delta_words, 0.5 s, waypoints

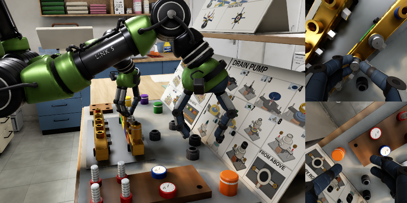R 101 214 474, 0 100 0, -97 0 24, 50, tips 0 -34 145, 12 33 147, -12 33 146. L -91 281 799, -6 100 -6, 65 9 75, 9, tips 0 14 146, 12 -13 147, -12 -13 147. Base. Camera 377, -1 30 95, 100 2 0

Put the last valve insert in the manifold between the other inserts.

R right 0 open 1t500500500i500500500m500500500 L right 10 up 26 near 6 tipaway 1 ccw 5 open 13t500510500i500490500m500490500 B500500500
